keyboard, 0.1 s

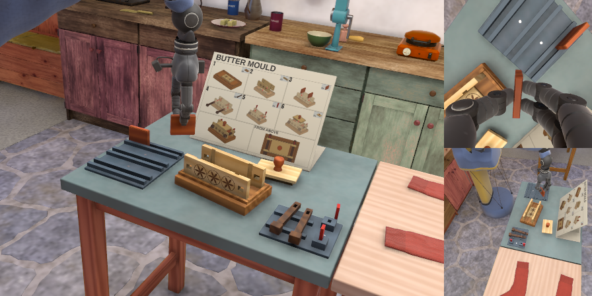R -72 495 1150, -1 100 2, -21 -2 98, 6, tips 0 -15 176, 15 13 178, -15 13 178. Base. Camera 652, 3 45 89, 100 -7 0

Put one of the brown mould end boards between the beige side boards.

> d11 r3 s13 q7 x6
